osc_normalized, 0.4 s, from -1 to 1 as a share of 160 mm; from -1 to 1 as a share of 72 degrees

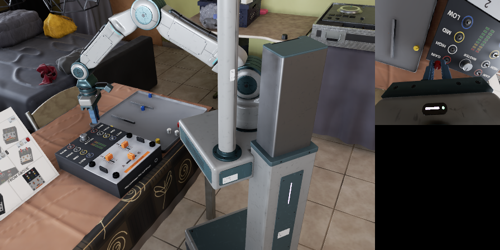R 425 488 118, 0 0 -100, -89 45 0, 16. Base. Camera -800 528 842, 78 -28 -56, -37 -93 -6

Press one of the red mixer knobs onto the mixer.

[-0.116, 0.083, -0.001, 0.004, 0.003, -0.063, 0.99, 0.000, 0.000, 0.000]
